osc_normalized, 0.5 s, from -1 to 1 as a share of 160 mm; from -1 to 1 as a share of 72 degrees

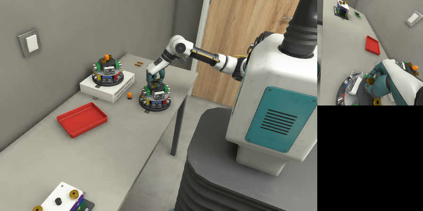R 429 -343 121, -1 0 -100, 73 69 -1, 6, tips 15 32 124, 16 61 125, 6 44 71, -10 40 63, -21 39 57. Base. Camera 107 517 737, 25 -74 -63, -92 -38 7

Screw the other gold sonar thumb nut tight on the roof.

[0.034, 0.005, 0.000, 0.000, -0.004, -0.708, 1.00, 0.000, 0.000, 0.000, 0.002, -0.009, -0.005, 0.001, 0.002, -0.028, 0.001, -0.001, -0.027, 0.000, 0.003, -0.018, 0.000, 0.000, 0.000]
